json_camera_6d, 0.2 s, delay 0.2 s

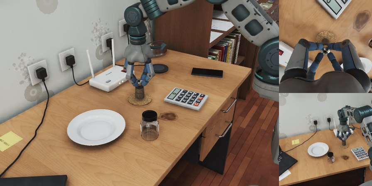R -1 -49 1062, 3 86 51, -59 43 -68, 28, tips 0 -24 154, 23 0 155, 0 23 155, -24 0 155. Camera 588, -3 -86 -51
{"arm": {"position": [-0.001, -0.049, 1.062], "rotation": [0.805, 0.281, -0.522, -0.592, 0.427, -0.683], "gripper": 0.028, "thumb": [0.000, -0.024, 0.154], "index": [0.023, 0.000, 0.155], "middle": [0.000, 0.023, 0.155], "ring": [-0.024, 0.000, 0.155]}}

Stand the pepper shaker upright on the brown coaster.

{"arm": {"position": [-0.001, -0.050, 1.061], "rotation": [0.805, 0.281, -0.522, -0.592, 0.427, -0.683], "gripper": 0.037, "thumb": [0.000, -0.034, 0.156], "index": [0.033, 0.000, 0.156], "middle": [0.000, 0.032, 0.156], "ring": [-0.033, 0.000, 0.156]}}
